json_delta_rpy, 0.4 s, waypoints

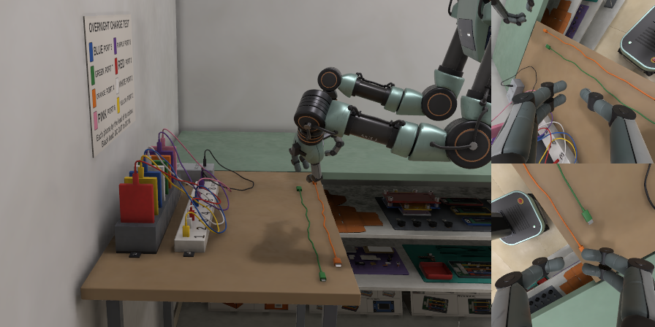R 472 -225 966, 6 4 -100, 95 -31 5, 22, tips 0 -20 129, 12 19 130, -12 19 130. L 475 121 1012, 12 -64 -76, -60 57 -57, 20, tips 0 19 146, 12 -18 147, -12 -18 147. Base. Camera 324 1416 1398, 22 -94 -27, -97 -23 1

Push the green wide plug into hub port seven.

{"right": {"position": {"x": 60.2, "y": 34.5, "z": -56.7}, "rotation": {"roll": -2.2, "pitch": 3.6, "yaw": 13.8}, "thumb": {"thumb_x": 0.0, "thumb_y": 0.1, "thumb_z": 0.0}, "index": {"index_x": 0.0, "index_y": -0.1, "index_z": 0.1}, "middle": {"middle_x": 0.0, "middle_y": -0.2, "middle_z": -0.3}}, "left": {"position": {"x": 100.0, "y": -8.5, "z": 34.3}, "rotation": {"roll": -6.2, "pitch": 1.9, "yaw": -4.0}, "thumb": {"thumb_x": 0.0, "thumb_y": 0.6, "thumb_z": 0.2}, "index": {"index_x": 0.0, "index_y": 0.5, "index_z": -0.4}, "middle": {"middle_x": 0.0, "middle_y": -0.1, "middle_z": 0.0}}, "base": {"forward": 0.1, "left": -0.1, "turn_left": 0.0}}
